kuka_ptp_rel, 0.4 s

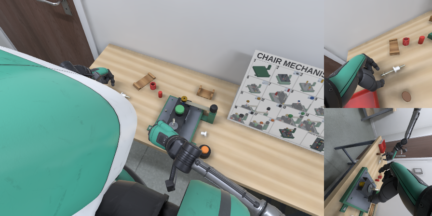R joints 31 55 -76 131 13 -40 -14, 331 -29 945, 61 1 -79, 0 100 0, 56, tips 15 -1 124, 15 96 125, 6 43 74, -10 40 66, -21 39 60. L joints 22 60 -48 89 54 -29 34, 482 310 857, 0 -27 -96, -100 -3 1, 19, tips 15 -23 124, 15 -70 125, 6 -44 74, -10 -40 66, -21 -39 60. Torso joints 397. Base. Camera 9 -166 1664, 49 23 -84, 41 -91 -1

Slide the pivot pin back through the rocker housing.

R: GRIP(56.0)
L: PTP_REL {A1 -0.38, A2 -1.97, A3 -0.39, A4 -1.91, A5 -1.46, A6 0.94, A7 0.05}
